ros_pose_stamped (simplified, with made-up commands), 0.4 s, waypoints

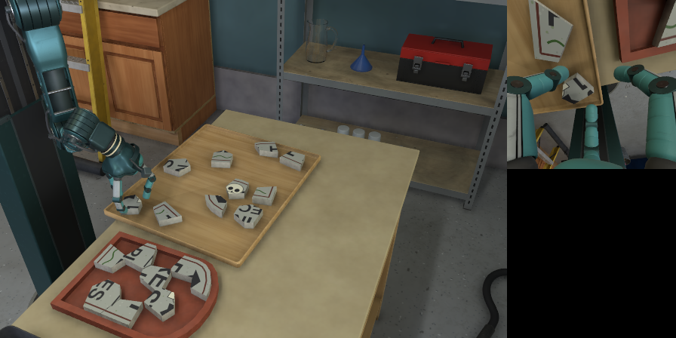R 327 -78 90, 0 -1 -100, -68 -73 0, 65, tips 0 -41 153, 35 20 153, -35 20 152. Base. Camera 1062 -829 899, -36 72 -59, 90 44 -2
pose: {position: {x: 0.3269, y: -0.0783, z: 0.0901}, orientation: {x: 0.931, y: -0.366, z: 0.004, w: 0.004}}
gripper: {position: 0.0655}
thumb: {thumb_x: 0.0000, thumb_y: -0.0413, thumb_z: 0.1528}
index: {index_x: 0.0354, index_y: 0.0205, index_z: 0.1526}
middle: {middle_x: -0.0354, middle_y: 0.0204, middle_z: 0.1524}
base: {forward: 0.0000, left: 0.0000, turn_left: 0.000}

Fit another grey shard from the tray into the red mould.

pose: {position: {x: 0.2859, y: -0.0357, z: 0.0645}, orientation: {x: 0.961, y: -0.276, z: 0.000, w: 0.000}}
gripper: {position: 0.0660}
thumb: {thumb_x: 0.0000, thumb_y: -0.0415, thumb_z: 0.1528}
index: {index_x: 0.0362, index_y: 0.0210, index_z: 0.1526}
middle: {middle_x: -0.0362, middle_y: 0.0210, middle_z: 0.1524}
